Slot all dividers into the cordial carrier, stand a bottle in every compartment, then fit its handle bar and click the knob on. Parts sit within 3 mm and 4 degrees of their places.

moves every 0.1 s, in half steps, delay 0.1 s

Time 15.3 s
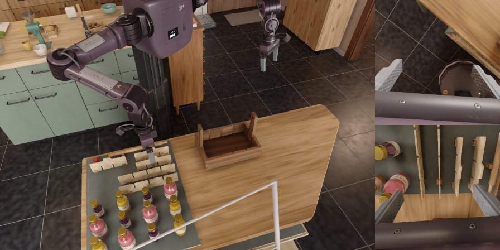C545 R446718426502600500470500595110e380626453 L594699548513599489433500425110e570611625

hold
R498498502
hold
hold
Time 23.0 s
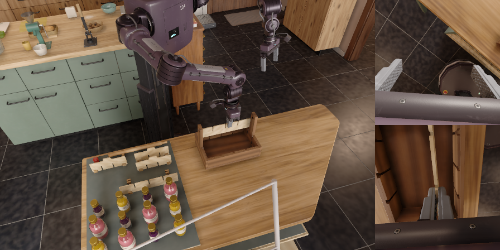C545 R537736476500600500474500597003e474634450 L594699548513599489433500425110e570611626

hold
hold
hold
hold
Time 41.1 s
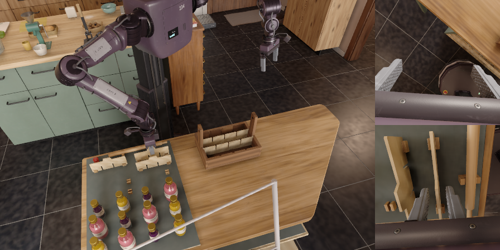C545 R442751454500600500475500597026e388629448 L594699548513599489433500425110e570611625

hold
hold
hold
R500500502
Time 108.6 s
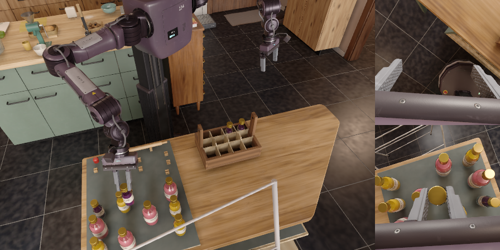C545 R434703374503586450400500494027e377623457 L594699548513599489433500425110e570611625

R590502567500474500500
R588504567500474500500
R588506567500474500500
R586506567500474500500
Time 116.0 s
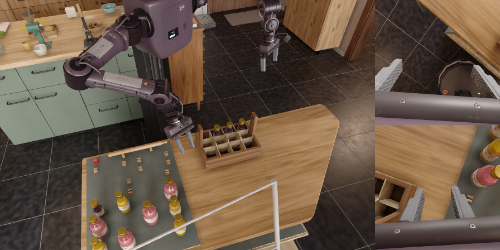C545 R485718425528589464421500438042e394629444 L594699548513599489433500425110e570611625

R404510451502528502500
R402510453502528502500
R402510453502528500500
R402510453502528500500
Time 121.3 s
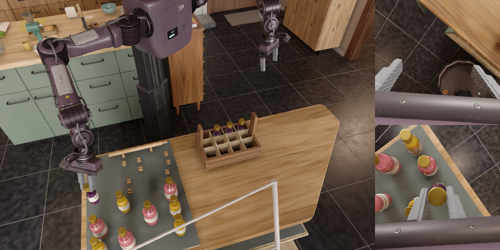C545 R397710378490593463403500526027e369622466 L594699548513599489433500425110e570611625

R601472480500490500500
R606482484500490500500
R606484490500490500500
R604484500500488500500
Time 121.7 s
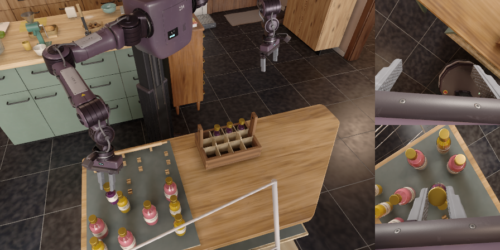C545 R422704374493593463402500518027e379624454 L594699547513599489433500425110e570611625

R604482510498486500500
R603480522498486500500
R601478535500486500500
R596478547500484500500
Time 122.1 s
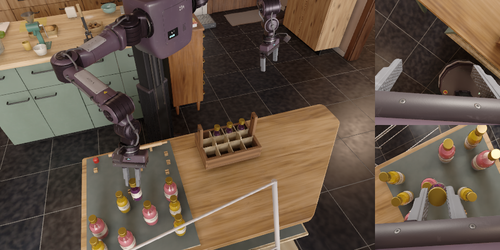C545 R445700378497593462400500507027e388625447 L594699548513599489433500425110e570611625

R588478559500484500500
R579478571500484498500
R569480580500484500500
R559482582500486500500e525496485
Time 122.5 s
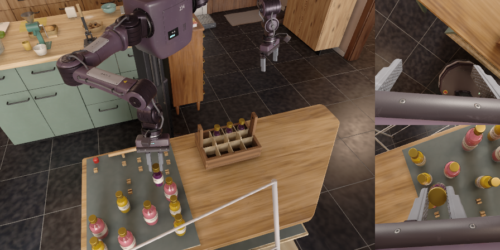C545 R461697390501592462400500496027e392626445 L594699548513599489433500425110e570611625

R547482574500488500500e522494487
R538484569500488500500e522490487
R539486573502490500500e524476487 Le502498492
R541484577502488498500e532466487
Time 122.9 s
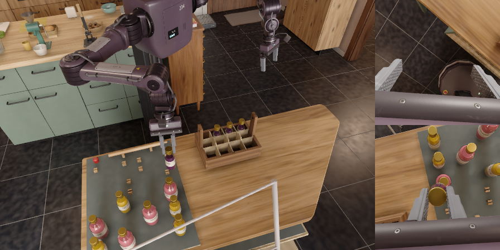C545 R473693408505593463401500486027e397623442 L594699548513599489433500425110e570611625

R541482581500488500500e538460487
R545484588500486500500e549454484
R549480592500486500500e559452484
R549480596500486500500e570446486
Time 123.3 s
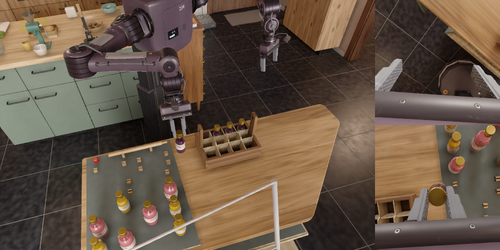C545 R483690427509592463403500476027e406613439 L594699548513599489433500425110e570611625

R549482596500484500500e582436493
R549480594502484500500e588420505
R549480594502486500500e592420513
R549480594500486500500e597422523
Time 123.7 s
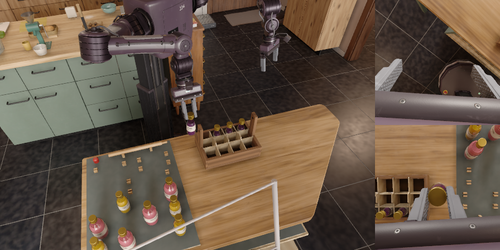C545 R493686445512593464406500466027e419601439 L594699548513599489433500425110e570611625

R549482596500484500500e599434531
R549486596500484500500e599454533
R545498586502486498500e591466537
R534526567502490498500e581488527
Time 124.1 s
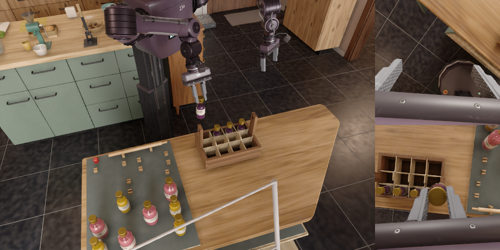C545 R504683466516592465410499456027e441587446 L594699548513599489433500425110e570611625

R519556541500492500500e575518513
R507584518e566544500
R500598502e558558494
R496602498e550564492
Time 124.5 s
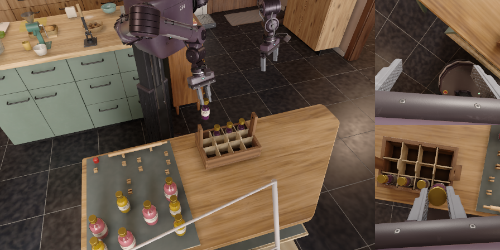C545 R508701474517593466412499452027e461593449 L594699548513599489433500425110e570611625

R494594498e542562495
R496574500e530554495
R496552500e514552490
R496532500e500542486
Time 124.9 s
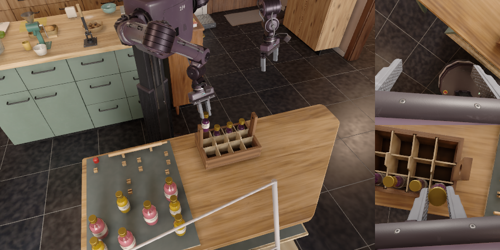C545 R508718474518593466412499452027e468605448 L594699548513599489433500425110e570611626

R496514498e496526490
R496504498
hold
hold
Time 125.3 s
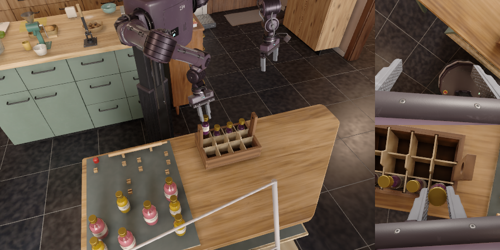C545 R508720473518593467412499452027e468609447 L594699548513599489433500425110e570611625

hold
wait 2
R494498498
hold
hold
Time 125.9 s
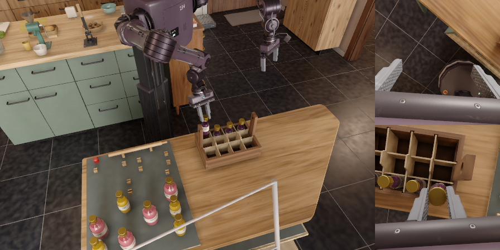C545 R507720473518593466412499452027e467609447 L594699548513599489433500425110e570611625

hold
R496514498502500500500e492524490
R496530498e485546482
R496540498e492546488
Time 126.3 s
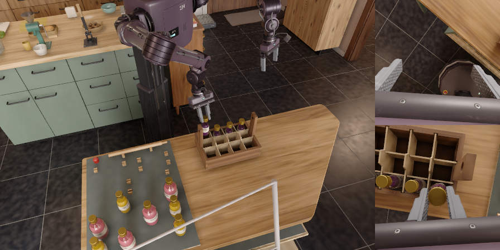C545 R507724473517593467412500452027e466614445 L594699548513599489433500425110e570611625

R496542498500500498500e496548492
R496548500e494556492
R498552502e498550496 Le502500494
R498548500e496546496
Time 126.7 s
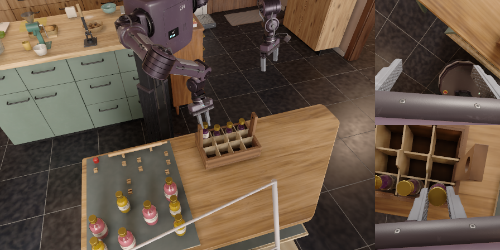C545 R507735473518593467412500452027e465625444 L594699548513599489433500425110e570611625

R496538500e488544494
R496522500e492526496
Re496510498
hold
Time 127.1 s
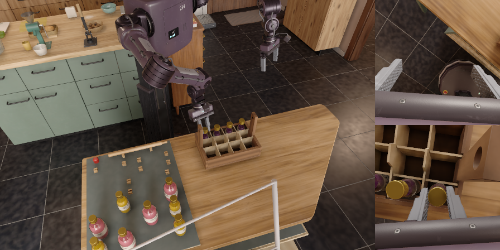C545 R507740473518593467412500452027e464631443 L594699548513599489433500425110e570611625

hold
R496498500500500500515
hold
hold
hold
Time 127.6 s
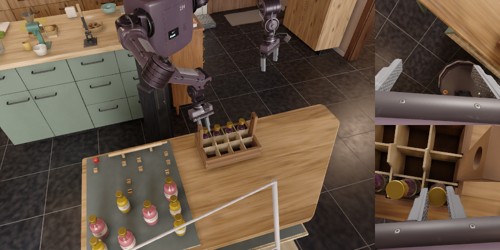C545 R507740473518593467412500452036e464631443 L594699548513599489433500425110e570611625

hold
hold
R498496500
R498474500
R498444502
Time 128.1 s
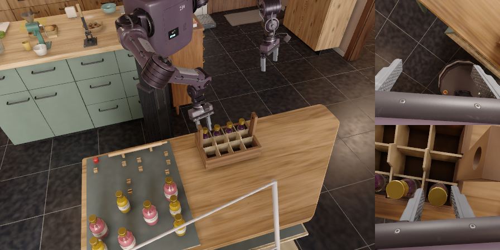C545 R507739473518593467412500452042e463630443 L594699548513599489433500425110e570611625

R498418502
R496402500e486442492
R498394500e490418500
R498396498e492396510
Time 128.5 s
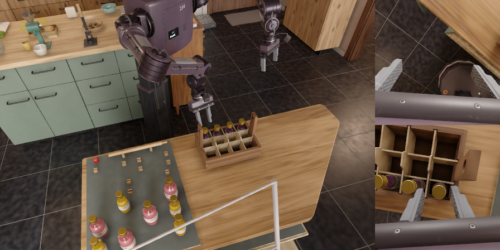C545 R507721473518593468412501452042e460616442 L594699548513599489433500425110e570611625

R492408488500502500500e478402513
R485424475500504500500e456432502
R474454443498508500500
R463484415496510498500
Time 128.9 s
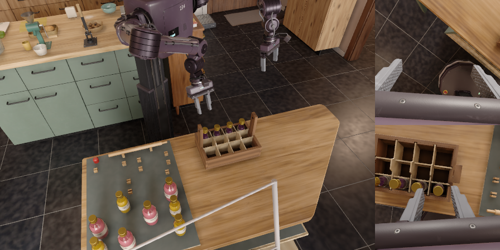C545 R506703470518593467412501453042e455602443 L594699548513599489433500425110e570611625

R457504403496510498500
R455512402496512498500
R455514402494512498500
R455514404494512498500
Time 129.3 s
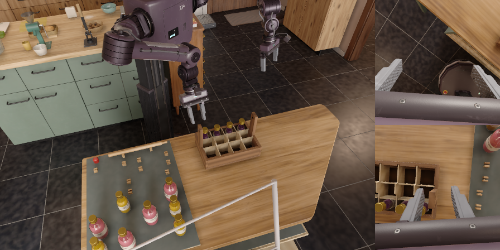C545 R498703450516592463408501461042e434604437 L594699548513599489433500426110e570611625

R457514403494512498500e412546499
R457516403494512498500e420556503
R453516404494512498500e428548508
R451514404494512498500e436534514
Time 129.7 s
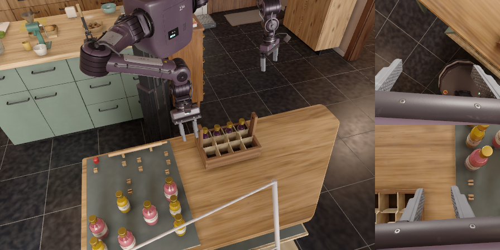C545 R489706428514590458405500469042e414614437 L594699548513599489433500425110e570611626

R449514408494510498500
R447514410494510498500
R441514412494512498500
R437514414494512498500
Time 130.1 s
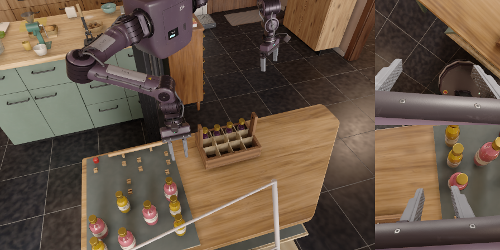C545 R478710407511588454403500477042e400620441 L594699548513599489433500425110e570611625

R435514418494512498500
R431514420494512500500
R427514424494512500500
R423514427494512498500
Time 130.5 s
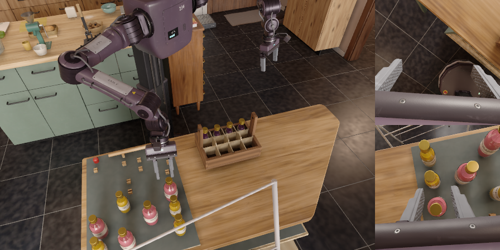C545 R464714388507586450401500486042e392624445 L594699548513599489433500425110e570611625

R422512431494512498500
R420512435494512500500
R418512437494512500500
R414514437494512500500
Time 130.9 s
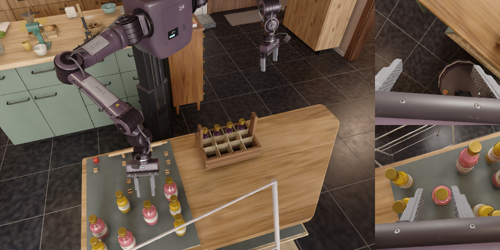C545 R444718370502584445400500497042e387626448 L594699548513599489433500425110e570611625

R414512439494512500500
R414512441494512500500
R414512441494512500500
R414512439494510500500
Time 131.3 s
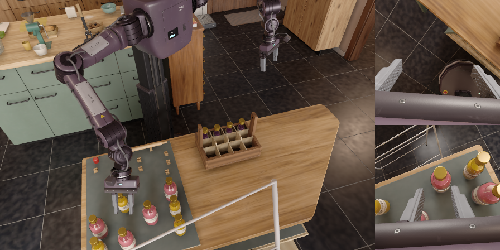C545 R428721357497582443400500505042e387626448 L594699548513599489433500425110e570611625

R416512439494510500500
R418512443494512500500
R434508456496510500500
R453504470496506500500
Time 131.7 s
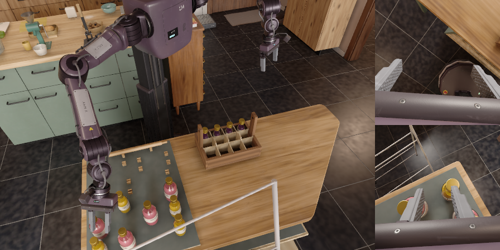C545 R409724343492580440401500513042e392628445 L594699548513599489433500425110e570611625

R476500487
R492498498
hold
hold
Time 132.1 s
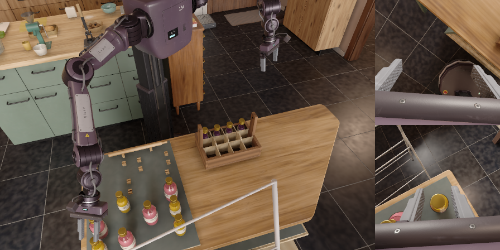C545 R402725338491579439401500516042e395629443 L594699548513599489433500425110e570611625

hold
hold
R502496506
hold
hold
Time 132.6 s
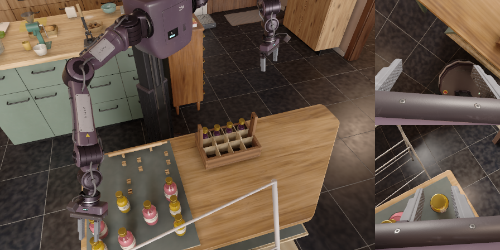C545 R403725339491579439401500516042e395629443 L594699548513599489433500425110e570611625

hold
hold
R502522506
R502546508
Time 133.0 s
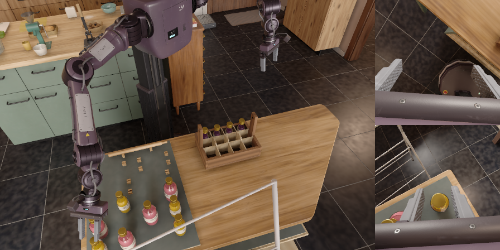C545 R403727339491579439401500516042e396630443 L594699548513599489433500425110e570611625

R502552508e530532489
R500546506
R498526506
R500504504
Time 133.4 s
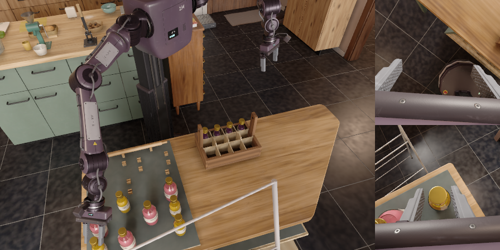C545 R403737339491579439401500516042e401635441 L594699548513599489433500425110e570611625

hold
hold
hold
hold
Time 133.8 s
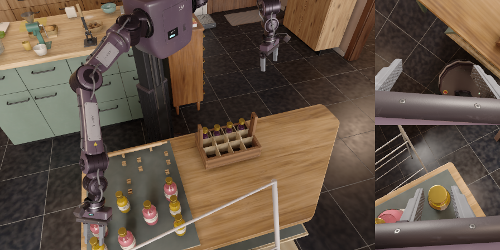C545 R403737340491579439401500516042e401635441 L594699548513599489433500425110e570611625

R500498502500500500460
R500498502500500500460
R500496504500500500460
hold
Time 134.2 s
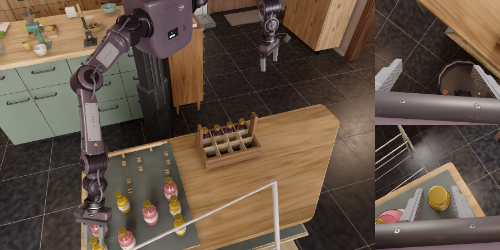C545 R403737339490579439401500516036e401635441 L594699548513599489433500425110e570611625

R500496504500500500471
hold
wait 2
R500482502
R498454502
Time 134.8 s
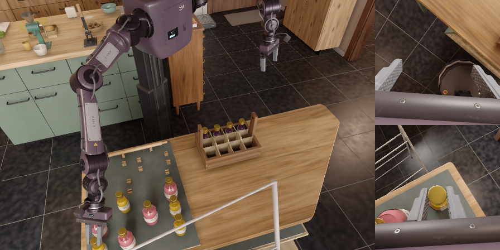C545 R403737340490579440401500516027e401635441 L594699548513599489433500425110e570611625

R498422504
R500398506
R502386506498500500500
R508386508498498500500
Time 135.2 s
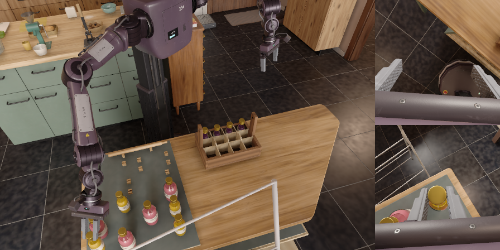C545 R403723340490579440401500516027e392629445 L594699548513599489433500425110e570611626

R529396515500490500500
R557414526500482500500
R581440539498474500500
R596468549498466500500
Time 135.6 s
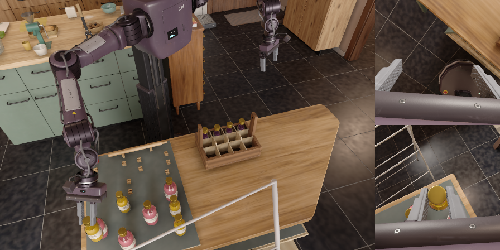C545 R412700344496579439400499506027e381626453 L594699548513599489433500425110e570611625

R602488555500462498500
R604500556500462498500
R602504560500462500500
R598506565500462500500
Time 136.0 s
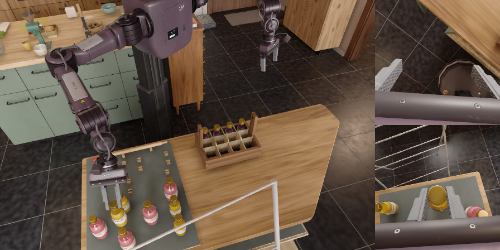C545 R431698354511579439402500482027e379626455 L594699548513599489433500425110e570611625

R596504567500464500500
R595504571500464500500
R593504573500462498500
R591504575500462498500
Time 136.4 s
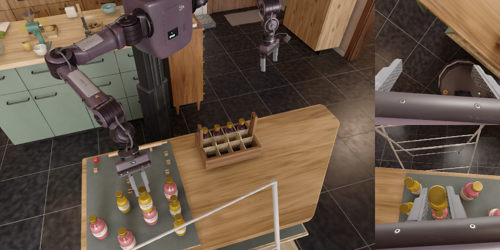C545 R452700368527579445411499455027e379625455 L594699548513599489433500425110e570611625

R589504579500462500500
R587504581500462500500
R583504581500462500500
R583504583500462500500
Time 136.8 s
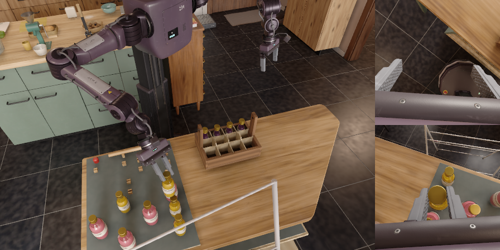C545 R474702387544579457430500429027e381625453 L594699548513599489433500425110e570611625

R581506585500462500500
R581504585500464500500
R579504583500464500500
R579504583500462498500e545498470 Le500500496
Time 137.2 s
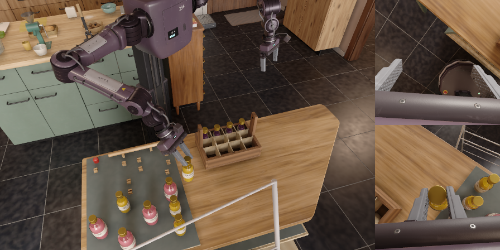C545 R490704403553579469449499414027e386626449 L594699548513599489433500425110e570611625

R579506585500462498500
R581502585498462498500
R577508589500462502500
R577504585500462500500
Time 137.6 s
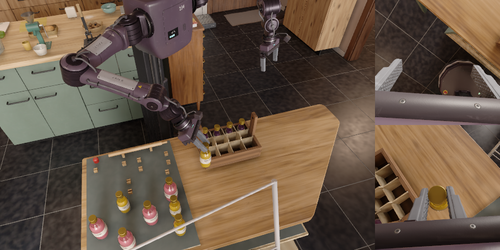C545 R510706423560579487480499402027e399626441 L594699548513599489433500425110e570611625

R577504583500464500500
R575504583500464500500e583496473
R575504585500462498500
R575504583500462498500
